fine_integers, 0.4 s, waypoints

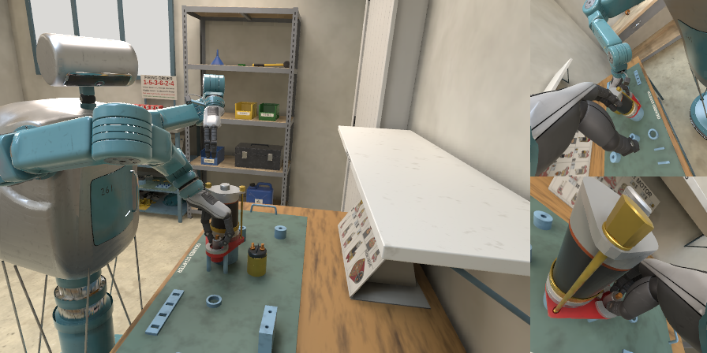R 463 -51 902, 2 2 -100, 98 -18 2, 16, tips 15 31 124, 24 61 126, 6 62 125. L 374 172 1087, 0 0 -100, -33 94 0, 71, tips 16 -4 124, 24 -90 125, 7 -90 125. Base. Camera 689 -817 1327, -13 95 -30, 99 15 4
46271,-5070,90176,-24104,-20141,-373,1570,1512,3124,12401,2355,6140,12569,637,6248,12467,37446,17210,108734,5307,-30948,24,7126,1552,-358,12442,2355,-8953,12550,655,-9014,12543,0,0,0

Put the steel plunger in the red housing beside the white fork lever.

46272,-5070,89576,-24105,-20150,-381,100,1715,4861,11851,2195,5198,12264,607,5532,12174,37493,17239,108700,5434,-30996,37,7122,1630,-414,12440,2336,-8905,12548,651,-9090,12545,-23,25,4
